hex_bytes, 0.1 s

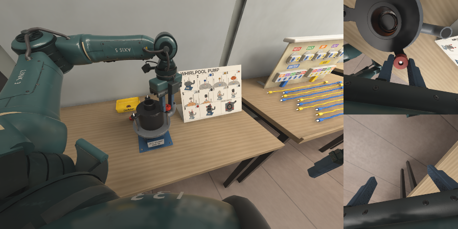R 414 301 93, 0 100 0, -88 0 48, 110. L -19 276 364, -1 100 0, 72 0 70, 30. Base. Head 29 41. Camera 506, 0 66 75, 100 0 0

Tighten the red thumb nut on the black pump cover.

800800800800800800000800800800800800800D9E800800800800800
